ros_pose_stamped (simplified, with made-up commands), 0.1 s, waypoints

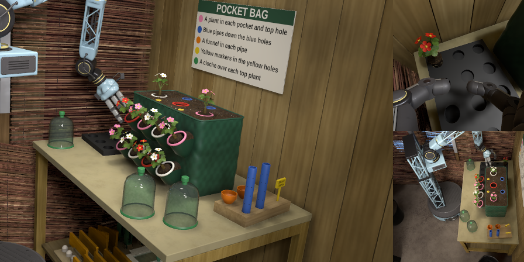R 737 -72 148, 50 -48 -72, -73 -68 -5, 27, tips 0 -26 158, 30 124 158, 0 24 160, -30 125 157. Camera -953 -1412 682, 84 47 -27, 52 -85 11
pose: {position: {x: 0.7374, y: -0.0724, z: 0.1483}, orientation: {x: 0.847, y: -0.377, z: 0.353, w: 0.128}}
gripper: {position: 0.0268}
thumb: {thumb_x: 0.0000, thumb_y: -0.0262, thumb_z: 0.1577}
index: {index_x: 0.0303, index_y: 0.1242, index_z: 0.1575}
middle: {middle_x: 0.0000, middle_y: 0.0240, middle_z: 0.1600}
ring: {ring_x: -0.0303, ring_y: 0.1245, ring_z: 0.1570}

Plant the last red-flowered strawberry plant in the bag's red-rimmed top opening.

pose: {position: {x: 0.8110, y: -0.0634, z: 0.1484}, orientation: {x: 0.894, y: -0.318, z: 0.300, w: 0.101}}
gripper: {position: 0.0276}
thumb: {thumb_x: 0.0000, thumb_y: -0.0262, thumb_z: 0.1578}
index: {index_x: 0.0303, index_y: 0.1246, index_z: 0.1574}
middle: {middle_x: 0.0000, middle_y: 0.0242, middle_z: 0.1602}
ring: {ring_x: -0.0303, ring_y: 0.1244, ring_z: 0.1571}
